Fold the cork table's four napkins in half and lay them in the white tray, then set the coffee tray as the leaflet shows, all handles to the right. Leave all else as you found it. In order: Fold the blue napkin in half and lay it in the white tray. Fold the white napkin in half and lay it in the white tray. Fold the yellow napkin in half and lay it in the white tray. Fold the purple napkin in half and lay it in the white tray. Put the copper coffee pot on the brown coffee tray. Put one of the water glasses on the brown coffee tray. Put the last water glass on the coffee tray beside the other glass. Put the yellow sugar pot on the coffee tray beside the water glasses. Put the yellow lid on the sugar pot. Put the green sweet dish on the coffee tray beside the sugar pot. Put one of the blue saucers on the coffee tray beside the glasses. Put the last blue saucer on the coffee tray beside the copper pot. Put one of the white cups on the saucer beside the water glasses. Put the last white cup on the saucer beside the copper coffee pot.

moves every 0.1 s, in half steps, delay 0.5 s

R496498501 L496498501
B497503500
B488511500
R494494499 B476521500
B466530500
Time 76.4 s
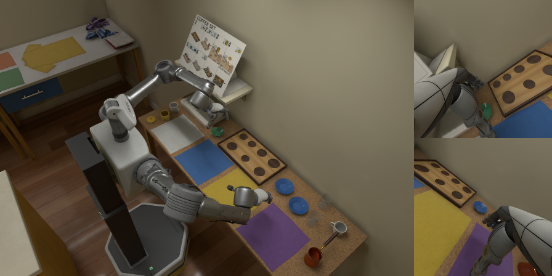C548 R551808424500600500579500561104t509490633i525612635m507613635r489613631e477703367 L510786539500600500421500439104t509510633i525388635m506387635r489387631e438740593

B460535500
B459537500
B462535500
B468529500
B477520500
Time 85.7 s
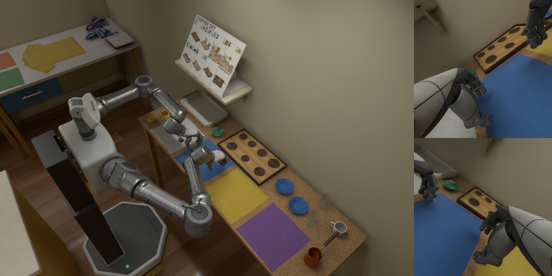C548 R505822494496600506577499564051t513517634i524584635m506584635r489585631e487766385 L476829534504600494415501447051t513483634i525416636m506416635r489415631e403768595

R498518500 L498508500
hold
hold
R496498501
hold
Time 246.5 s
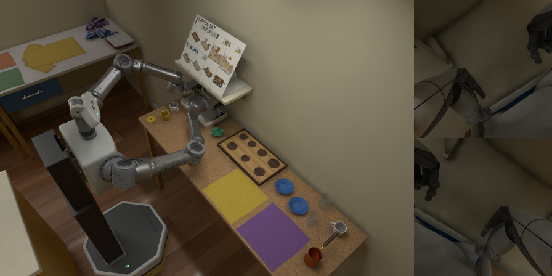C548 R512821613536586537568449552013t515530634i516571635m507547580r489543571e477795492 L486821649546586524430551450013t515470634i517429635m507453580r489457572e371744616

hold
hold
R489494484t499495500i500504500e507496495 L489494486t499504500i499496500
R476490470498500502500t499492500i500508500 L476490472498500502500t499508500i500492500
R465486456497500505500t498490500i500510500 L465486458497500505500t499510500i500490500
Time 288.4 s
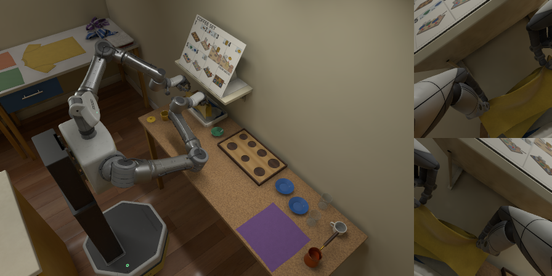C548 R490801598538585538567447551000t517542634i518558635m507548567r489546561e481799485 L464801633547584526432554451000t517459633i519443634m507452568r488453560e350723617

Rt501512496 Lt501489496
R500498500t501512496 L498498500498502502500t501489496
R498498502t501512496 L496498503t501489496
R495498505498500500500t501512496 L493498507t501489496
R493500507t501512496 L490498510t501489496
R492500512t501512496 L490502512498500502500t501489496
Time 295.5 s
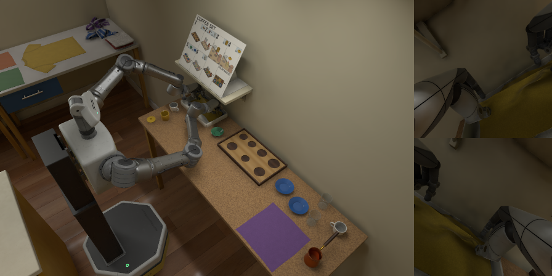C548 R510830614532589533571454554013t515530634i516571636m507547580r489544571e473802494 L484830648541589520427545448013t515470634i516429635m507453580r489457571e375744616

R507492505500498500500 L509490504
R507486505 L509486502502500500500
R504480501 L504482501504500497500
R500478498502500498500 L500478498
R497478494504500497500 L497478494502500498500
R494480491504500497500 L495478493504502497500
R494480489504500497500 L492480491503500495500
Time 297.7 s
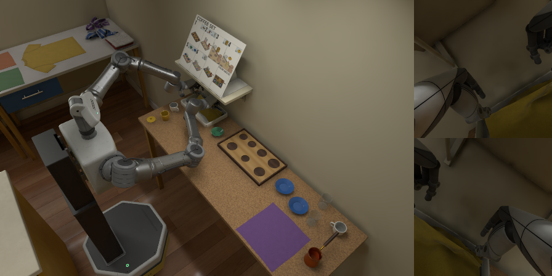C548 R509819613536586537568449553013t515530634i516571636m507547580r489544571e476799492 L483818647546585525431552450013t515470634i516429635m507453580r489457571e369740617

R457486447495500505500t499490500i500509500e515504473 L457488447497502507500t499509500i500492500
R457486445495500505500e511506475 L457486447497500507500i500495500
R457488445495502505500e510510476 L457488445495500507500
R458486443495502505500e510510476 L460488443495500507500
R460488441495500505500e510508476 L462488440495500507500
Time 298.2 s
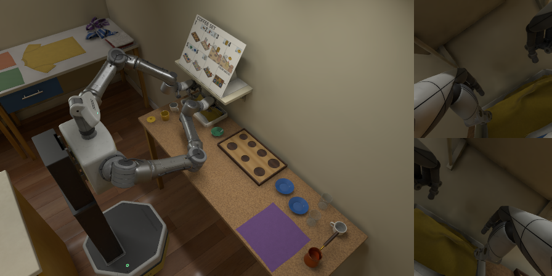C548 R502817605534587536569451553026t514521634i516581636m507547580r489544571e478802487 L476816639544587523429549449027t514479634i516419635m507453580r489457571e364736618

R465490437493500507500 L467490437495500507500
R471494436493500507500 L471494436495500507500
R477496433491500508500 L479496433494502509500
R483496432490500510500 L485498432492500512500
R489498431490500512500e515502460 L491498431492500512500
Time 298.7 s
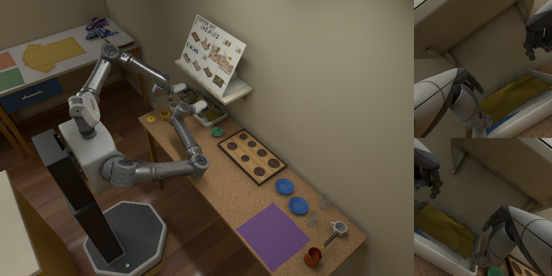C548 R491814590531589533571456554038t512513634i516587636m507547580r489544571e482804479 L465814625539590520427544448038t512486634i516412635m507453580r489457571e357729618

R494500430490500512500 L494500428492500512500
R496502429492500510500 L498500427492500512500
R496502429492500510500 L496502429492500512500
R496502429490500510500 L496502429492502512500e541484478
R498502429490502510500 L499502431492502510500e542484475
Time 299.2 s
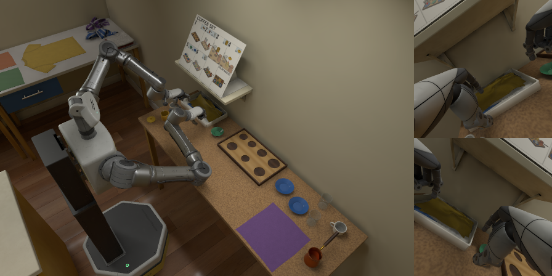C548 R484813573524593527574464557038t512513634i516587636m507547580r489544571e484807469 L458813608532593515424535445038t512486634i516412635m507453580r489457571e357724616

R500504429490502510500 L501504431492500510500e544492477
R503506430490500512500 L503506430492500512500
R505510432492500510500 L505508432494500509500
R509512431493500507500e506500436 L509512431493500507500
R511516433493500507500e505498432 L511516433493500507500
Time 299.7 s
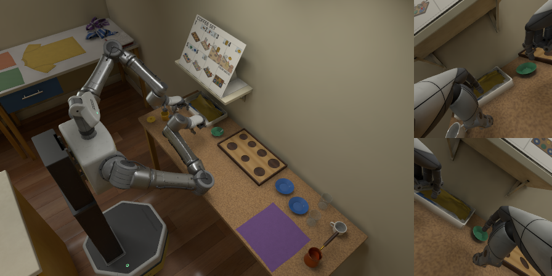C548 R482814554515597521577475559038t512513634i516587636m507547580r489544571e488809456 L456814589523597508421523444038t512486634i516412635m507453580r489457571e366719611

R514518434493500507500e501500431 L514518434495502507500
R518520435495502505500e496500429 L516520438497502507500
R521520439495502505500 L519520439497500505500
R521522439495500505500 L521522439495500505500
R521522439495500505500 L521522439495500505500
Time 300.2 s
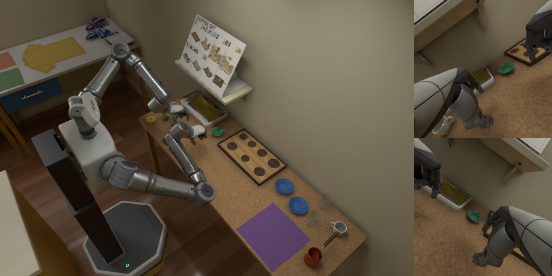C548 R484817535507599514579486560038t512513634i516587636m507547580r489544571e489810440 L458817570514599502419513442038t512486634i516412635m507453580r489457571e378718604

R521522439495502505500 L521522439497502505500
R519522441495500505500 L519522441497502505500
R516518446497500505500 L516520448496500503500
R514514455 L514516457496500503500e533516471
R510510467496500503500 L510512467496502503500e524512477
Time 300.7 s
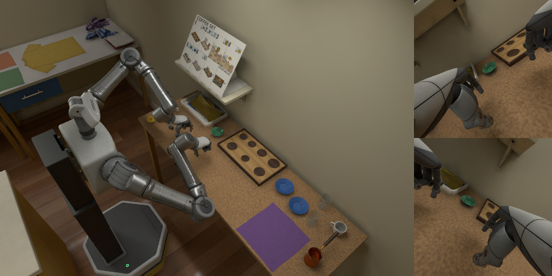C548 R489823518501600510579493560038t512513634i516587636m507547580r489544571e488810420 L463823553508600498419506442038t512486634i516412635m507453580r489457571e393722596

R506508476 L506508478
R502504489 L500504490
hold
hold
L498498500
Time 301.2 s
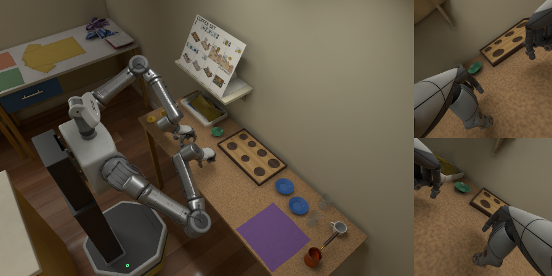C548 R494828503497600507580498560038t512513634i516587636m507547580r489544571e483808402 L468828538504600495418500443038t512486634i516412635m507453580r489457571e405727586

hold
hold
hold
R496498503 L496498503
hold
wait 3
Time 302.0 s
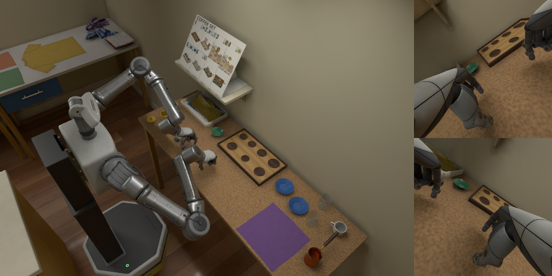C548 R494829501496600506580500560038t512513634i516587636m507547580r489544571e482807398 L469829536504600495418500443038t512486634i516412635m507453580r489457571e407729584

B500497500
B500491500
B500483500
B500476500
B500470500
B500464501
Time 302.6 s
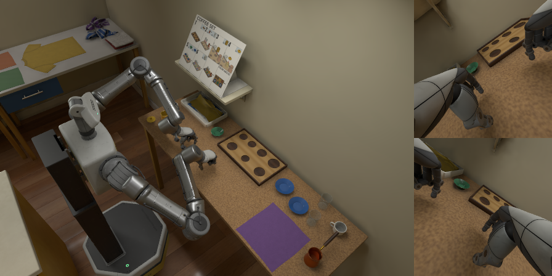C548 R494829501496600506580500560038t512513634i516587636m507547580r489544571e482807398 L469829536504600495418500443038t512486634i516412635m507453580r489457571e407728584

B500459501
B500453500
B500448500
B500444500
B500440500
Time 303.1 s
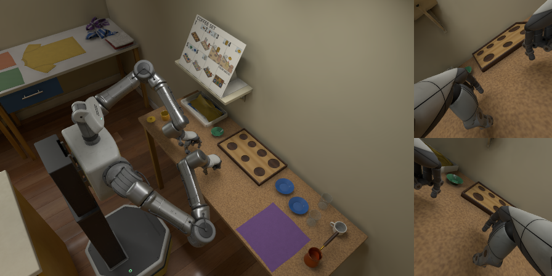C548 R502829492496600506580500560038t512513634i516587636m507547580r489544571e488807390 L476829527504600494418500443038t512486634i516412635m507453580r489457571e413729576

B500437501
B500434501
B500433500
B500432500
B500431501
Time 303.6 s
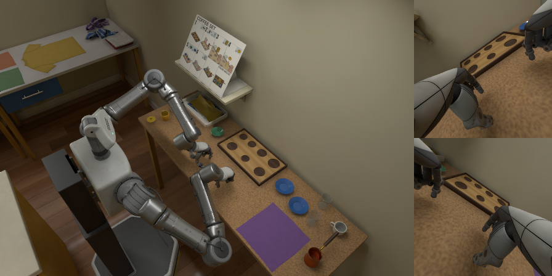C548 R519830470496600506580500560038t512513634i516587636m507547580r489544571e504807370 L493829505504600495418500443038t512486634i516412635m507453580r489457571e429728555

B500432501
B500433500
B500434500
B500436501
B500440501
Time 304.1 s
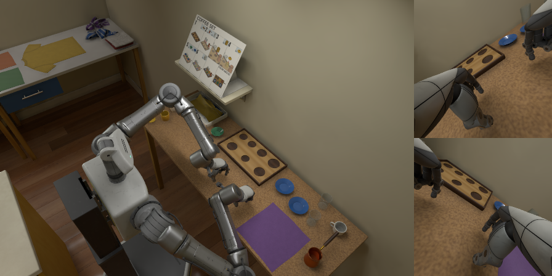C548 R541830442496600506580500561038t512513634i516587636m507547580r489544571e526807342 L515829477504600495418500443038t512486634i516412635m507453580r489457571e451728527

B500444500
B500448500
B500453500
B500458500
B500464500
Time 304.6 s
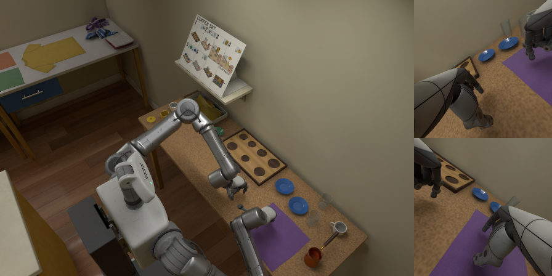C548 R563830414496600506579500561038t512513634i516587636m507547580r489544571e549807314 L537829449504600495418500443038t512486634i516412635m507453580r489457571e473728499

B500470500
B500477500
B500483501
B500490501
hold
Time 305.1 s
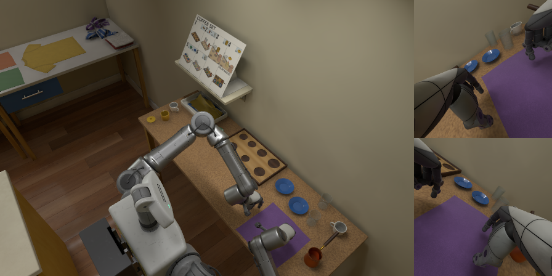C548 R579830393496600506579500561038t512513634i516587636m507547580r489544571e566807293 L553829429504600495418500443038t512486634i516412635m507453580r489457571e489728478

hold
R501510496 L501512496
R506524489500502500500 L508526490
R508532486 L510532490
R503530493 L503530495500500498500
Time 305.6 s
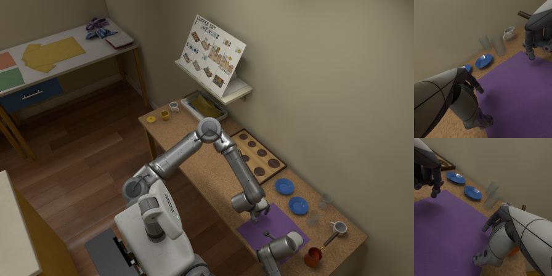C548 R585830386496600506579500561038t512513634i516587636m507547580r489544571e573807284 L559829421504600495418500443038t512486634i516412635m507453580r489457571e496728469

R498516498 L498518500
R494504501
R496498501
hold
hold
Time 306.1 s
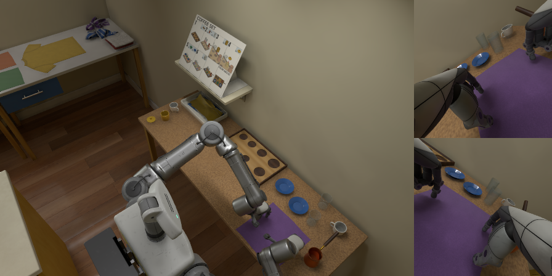C548 R586835384496600506580500560038t512513634i516587636m507547580r489544571e571809281 L560835420504600495418500443038t512486634i516412635m507453580r489457571e499732467

hold
hold
hold
R498498500
hold
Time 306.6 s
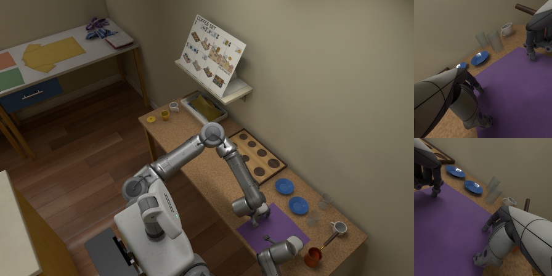C548 R586837384496600506580500560038t512513634i516587636m507547580r489544571e570810280 L560837420504600494418500443038t512486634i516412635m507453580r489457571e500734467

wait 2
R498502500 L498502498
R498504500 L498506498
R496506501 L498508500
R496508501 L498508500
R496510501 L496508501
hold
R496508501 L498508500
R496506501
hold
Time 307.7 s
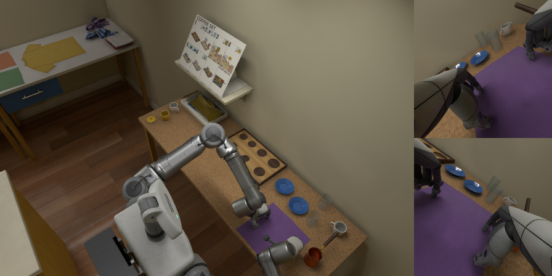C548 R586838384496600506580500560038t512513634i516587636m507547580r489544571e569811280 L560838420504600494418500443038t512487634i516412635m507453580r489457571e500735467

L498506500
Li500501501
Ri500500499
L496506501
hold
Lt500498500i500504500
Ri500500501 Lt500494500i501508499m500500498r500500498
Lt500490499i501512498m500500496r500500497
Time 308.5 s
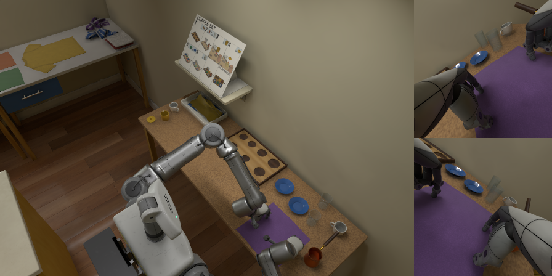C548 R586838384496600505580500560038t513514634i516588636m507547580r489544571e570811280 L560838420504600494418500443038t512487634i516412635m507453580r489457571e500735467

Rt500500499 Lt500489499r500500497
Rt500499500i500498500 Lt500491499m500500497r500500497
Rt500504500i500494500m500500498r500500499 Lt500499500i499491501m499500504r500500503
Rt500507500i501491499m500500496r500500497 L500504502t500502500i499488501
Rt500507500r500500497 Li499489501
Rt500506500i500495500m500500497r500500497 Lt500502500i500490501
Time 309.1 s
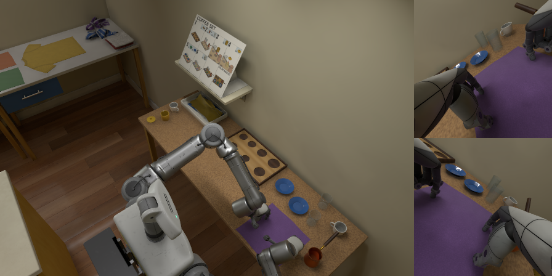C548 R586838384496600505580500560038t513514634i516588635m507547580r489544571e570811280 L560838420504600494418500443034t513486634i517419635m507453578r489457570e500735467

Rt500505500m500500497r500500497 Li500490501
Rt500505500i499499500m500500497r500501497 Lt500498501i499498501
Rt501511499i501494499 Lt501495500i500503500
Rt501517498i501488498m500500497r500501498 L500506502i500504500
R498508502t501517498i501488498m500500497r500501497 L498508502i500505500
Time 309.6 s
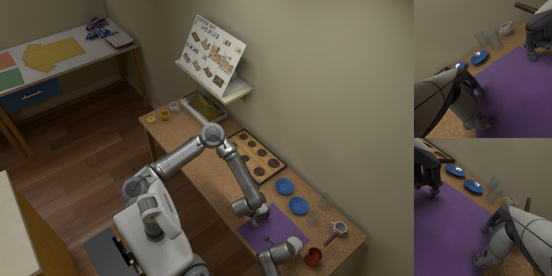C548 R586838384496600505580500560033t513514634i517581635m507547577r489544569e569811280 L560838420504600494418500443034t513486634i517418635m506453580r489457571e500735467

Rt502518498i501492499m500500497 Lt500499500
Rt501518498i500495499m500501497r500501497 Li500505500
R500500502500500500500t501518497i500495499 L500500502i500506500
Rt502518497i500496499m500501498
Rt500511498i500495499 Li500506499
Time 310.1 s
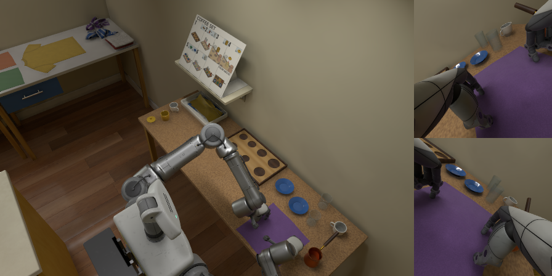C548 R586838384496600505580500560028t513516634i517574634m507547573r489545565e569811280 L560838420504600494418500443034t513486634i517418635m506453580r489457571e500735467

Rt500507499i501495499 Li500506500
Rt499505499
Rt499504500i500496500 Lt500501500i500506500
Rt499504500i500496500 Li500508499
Rt499504500 Li500508499
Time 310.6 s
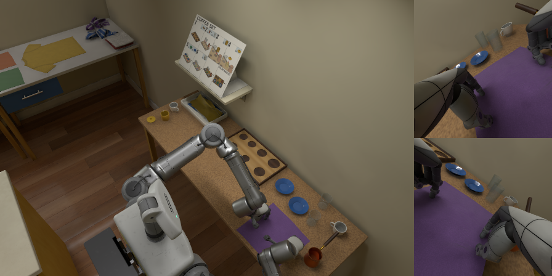C548 R586838384495600504580501560005t516534632i518563632m507548568r489546561e570811281 L561837420505600494418501442032t513485634i517422636m506453580r489457571e500735467

Rt500505499i501496499 Li500508499
Rt500505499i501495499 Li500507499
Rt499505499 Li500507500
Rt499505499i500495499 Li501506500
Rt500506498i501494498 Lt501495500i501505499
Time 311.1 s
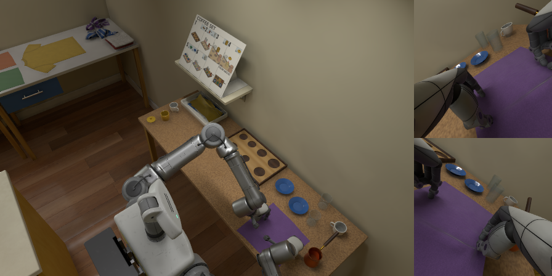C548 R586838384495600505580501560000t517542631i518557632m507549567r489546561e570811280 L561837420505600495418501442030t513485634i516425636m506453580r489457571e500735467

Rt500507498i501493498 Lt501488499i502511496m500500498r500500498
Rt500507498 Lt501483498i502515495m501500496r500500497
R498494500t500506498i501494498 L496500499t501485498i502513496r500500497
R498476500t498497500i499504500m500500502r500499502 Lt500489498i501508498m500500497r500500497
R498462500t497482501i498520502m500499504r500498507 Lt500493499i501505499m500500497r500500497
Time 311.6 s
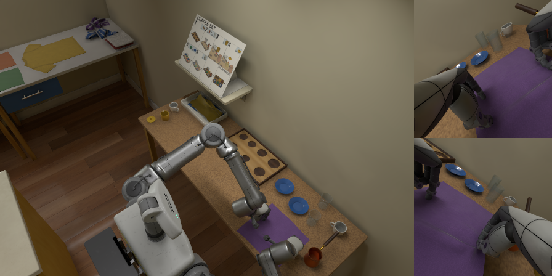C548 R586838384495600505580501560000t518543632i519556633m507549567r489546561e570811280 L561837420505600495418501442027t513486634i516431637m506453580r489457571e500735467

R498472500t495473502i498524502m500499511r500497508 Lt500495499i501505499m500500497r500500497
Rt496478501i498524501m500499506r500498507 Lt499505502i498490504m500500505r500500505
Ri499513500r500500504 Lt499503503i498493505
Rm500500504 Lt500500502
Lt500496501i500501500
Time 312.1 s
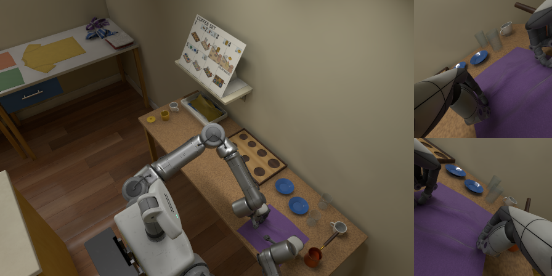C548 R586836384496600505580501560000t517543632i519556633m507549568r489546561e570810280 L560838420504600494418500443000t516467632i519448631m507453576r489457568e500735467

Lt501494500i501505498
Lt501494500
Lt501492499
Lt501494498i500499500
Lt502488496i501505498m500500498r500500498
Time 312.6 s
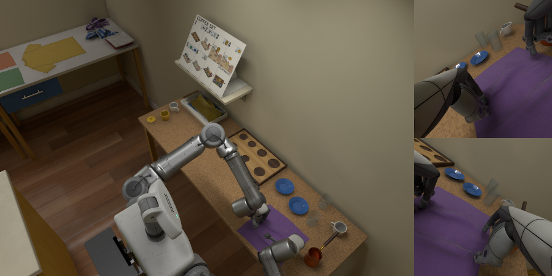C548 R586833384495600505580501560034t513516634i516585635m507547577r489543571e571808281 L560837420504600494418500443002t516467634i518444636m507453580r489457571e500735467

Lt502484495i502509496m500500496r500500497
Lt502483495i502510496r500500497
L496492501t501485496i501507497r500500498
L494474499500500500500t500497498i499490503m500500501r500500501
L493464497t497514500i497471504m500500503r500500502
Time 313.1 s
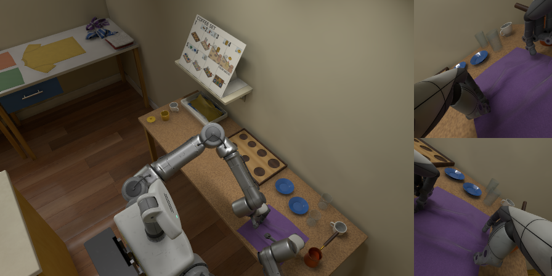C548 R586833384495600505580501560035t513516634i516586635m507547580r489544571e571808281 L560837420504600494418500443000t516464635i520453633m507453580r489457572e500735467

L495476497t497522500i497462503m500500504r500500503
Lt497520500i499473500
Li499486498
Li500495499
L496498501
